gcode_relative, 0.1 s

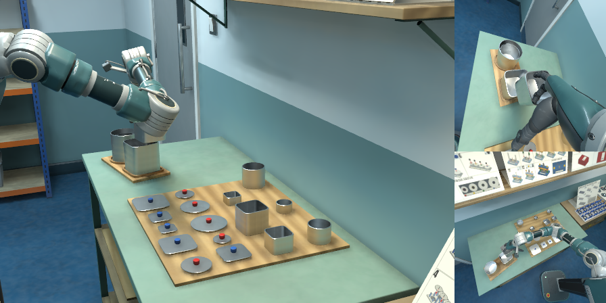R 523 -325 1042, -20 7 -98, 97 -16 -21, 96, tips 16 -27 116, 30 130 109, 4 60 119, -19 132 109, -28 36 54. Base. Camera -1220 -682 1510, 95 4 -32, 3 -100 -2

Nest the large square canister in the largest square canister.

G91 G1 X8.0 Y11.0 Z-1.0
